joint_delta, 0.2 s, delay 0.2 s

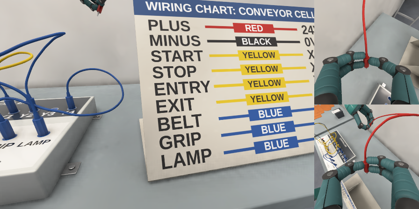R joints 140 63 -94 84 136 -51 68, 598 -19 1183, 31 68 -67, 91 -42 0, 5, tips 0 -13 130, 12 7 130, -12 11 131. L joints 113 63 -67 63 110 -65 69, 715 178 1107, 46 -51 -73, -74 -68 1, 6, tips 0 12 129, 12 -10 131, -12 -12 131. Torso joints 416. Base. Head 0 23. Camera 193 0 983, 92 0 -39, 0 -100 0

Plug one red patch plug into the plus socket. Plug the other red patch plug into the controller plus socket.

R501499500500499500501495t500519485i500485490m500482490 L499501501500501500499494t500482487i500515490m500518489 B459564474
